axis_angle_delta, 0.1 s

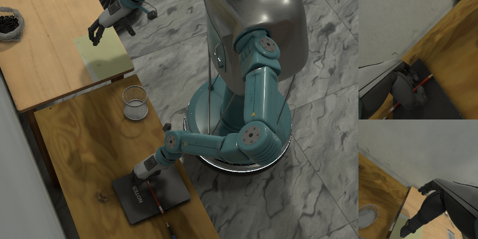R 503 27 315, 0 0 -100, 100 0 0, 96, tips 15 -12 123, 21 106 124, 4 106 125. L 504 375 17, 0 0 -100, -99 -15 0, 8, tips 18 -31 106, 18 -64 107, 6 -44 74. Camera 672 1154 1757, -16 -48 -86, -96 29 2

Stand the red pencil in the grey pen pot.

left position: 0.0 0.0 -0.7; rotation: -0.58 -0.76 -0.31 0.1; gripper: 0.8; thumb: 0.0 0.0 0.0; index: 0.0 0.0 0.0; middle: 0.0 0.0 0.0
